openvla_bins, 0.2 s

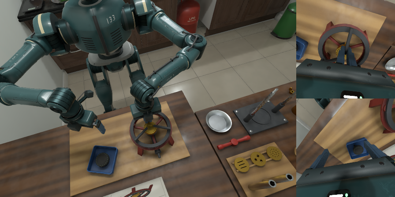R -238 121 641, 9 55 83, 97 13 -19, 110. L 0 92 684, 9 55 83, 95 -29 9, 8. Base. Camera 1491, -9 -55 -83

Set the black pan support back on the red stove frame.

128 128 128 128 128 128 254 128 128 128 128 128 128 68 128 128 128
